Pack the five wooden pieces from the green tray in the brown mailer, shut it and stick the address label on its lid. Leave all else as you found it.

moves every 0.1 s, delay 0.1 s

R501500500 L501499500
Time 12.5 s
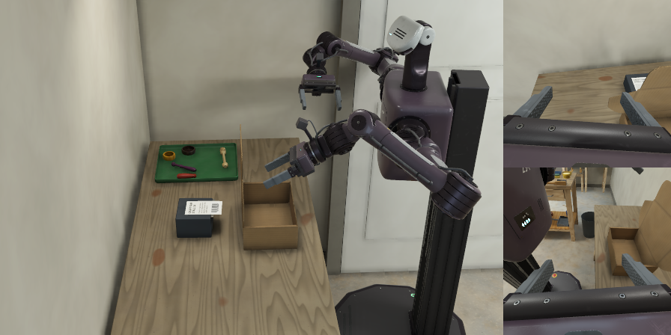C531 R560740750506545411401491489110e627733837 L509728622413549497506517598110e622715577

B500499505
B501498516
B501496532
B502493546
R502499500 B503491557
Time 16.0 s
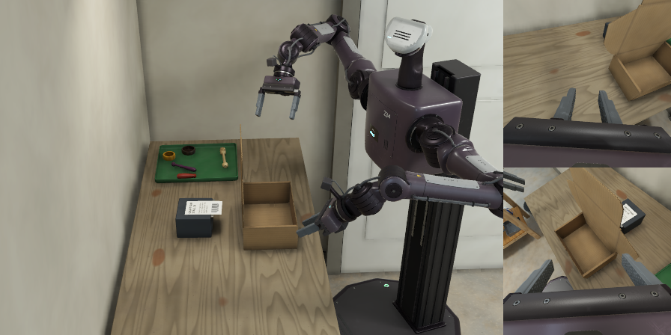C531 R517735725473575440416512553110e578699829 L533761607430564531540500592036e657721583

R485511525503519501500
R485513527503518501500
R488513526502515501500
R491511524501512502500e494529506
R492510522501511502500e493529505
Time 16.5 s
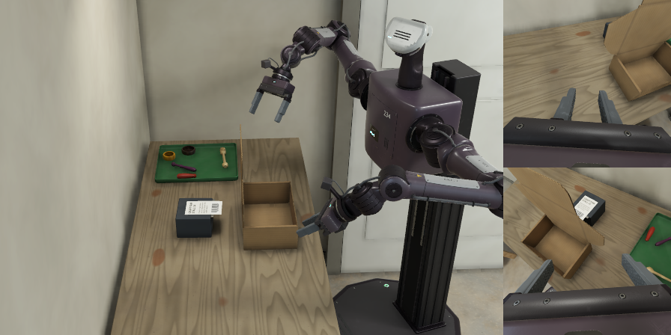C531 R509742739455577454436508576110e577709832 L533761607430564531540500592036e657721583

R492512523501511502500e508510504
R491515527502512503500e525491505
R491515531501513503500e530488504
R490518534501515503500e529487503
R487520538501517503500
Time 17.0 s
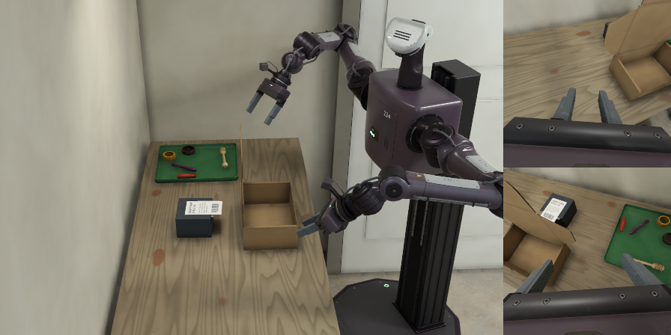C531 R503750754442575468456504590110e589707834 L533761607430564531540500592036e658721583

R485522541501519503500
R485522541500519504500
R486521541501518504500
R488520541501518504500
R490517535501516503500
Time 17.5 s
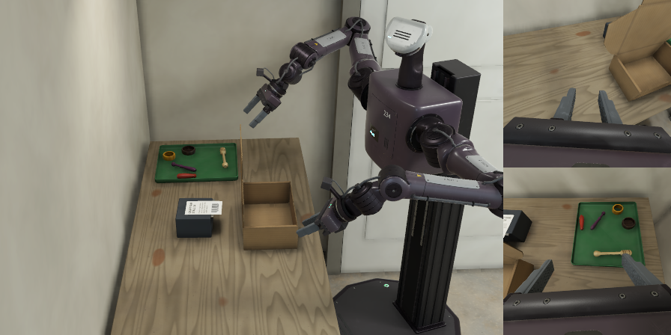C531 R496762776430571492490501599110e598701833 L533761607430564531540500592036e657721583

R492513526501512503500
R496508515501507502500
R499502506
hold
hold
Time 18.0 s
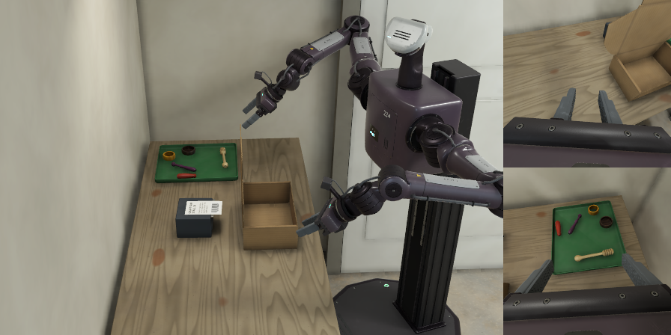C531 R493766784428569502502499600110e597700833 L533761607430564531540500592036e657721583

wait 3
R502499501
L502499501
hold
R501499500 L501499500
hold
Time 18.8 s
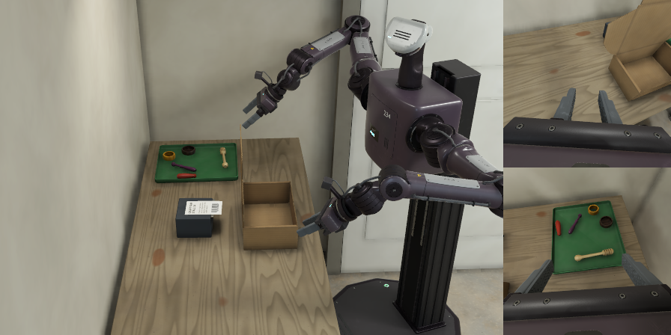C531 R493766784428569502502499600110e598700832 L533761607430564531540500592036e658721583

R498501501499502500460
R490505503499506500500
R482510504500511500500
R475514506500515500500
R472515507500517500500
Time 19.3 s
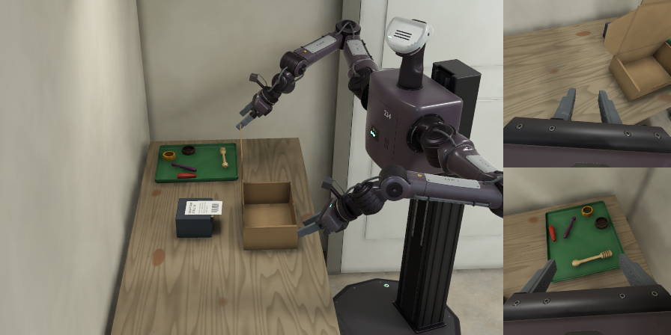C531 R486770786429570512517500599086e584709833 L533761607430564531540500592036e657721583

R472515507500518500500 L501499501
R476514506500517500500
R483510505500513500500
R489506503500508500500e478522486
R492505502500506500500e483506489
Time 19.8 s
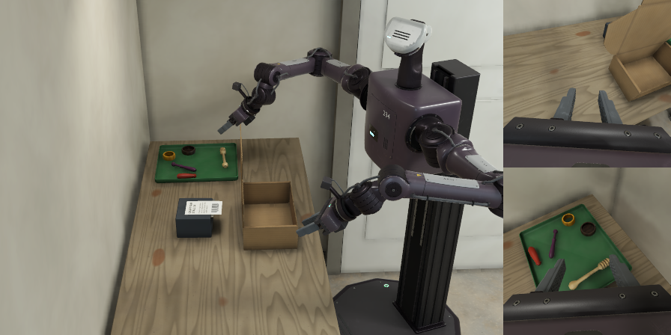C531 R474777789435570528541501591070e565729828 L533761607430564531540500592036e658721583

R492504502501506500500e483497490
R491504502500506500500e484491489
R490506502500507500500e483491490
R487507504500509500500e479488486
R485509504500511500500e476487481
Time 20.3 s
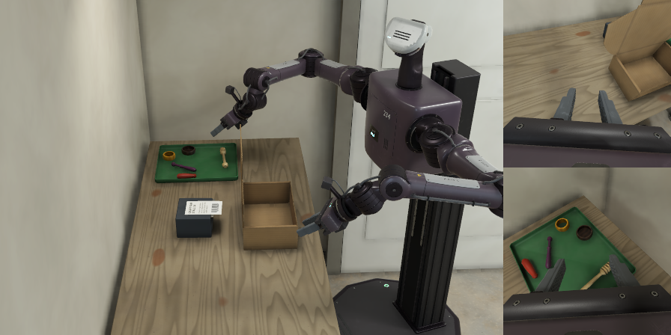C531 R468781790440571538554500584070e554726822 L533760607430564531540500592036e658721583

R482509505500513500500e473488477
R478513505500515499500e469488470
R475515506500517500500e468491465 Le496503499
R474516506500517500500e467493460
R474515505500517500500e470497456
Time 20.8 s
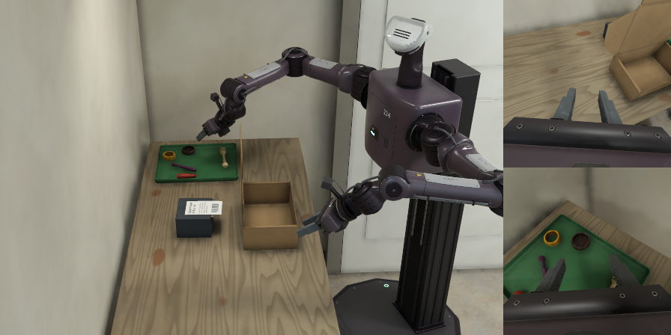C531 R455788793454571554576500565070e537721806 L533761607430564531540500592036e658721583

R475514504500517500500e472499451
R477514505500516500500e474504449
R482511504500513500500
R489508502499509500500
R496504501
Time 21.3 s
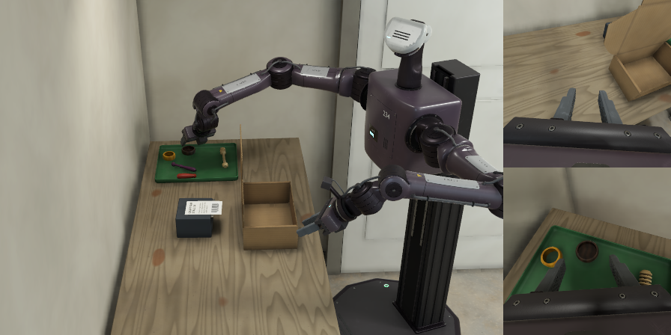C531 R443795795471571564591500542070e526723783 L533761607430564531540500592036e658721583

hold
hold
hold
hold
R497508509501501500500
